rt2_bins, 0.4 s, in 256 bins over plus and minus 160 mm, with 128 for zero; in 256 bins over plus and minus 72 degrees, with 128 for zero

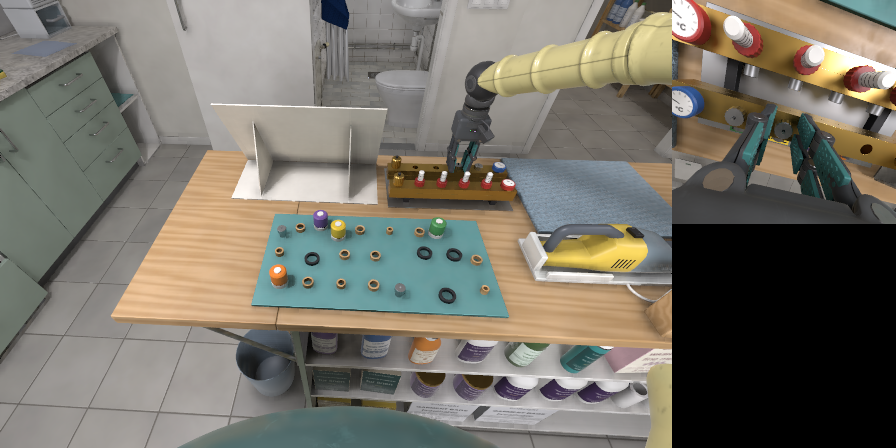R 893 -387 76, 0 0 -100, 8 100 0, 30. Base. Camera 131 -4 622, 70 -3 -72, -4 -100 0

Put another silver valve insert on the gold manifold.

0 127 128 152 128 128 128 186 128 128 128
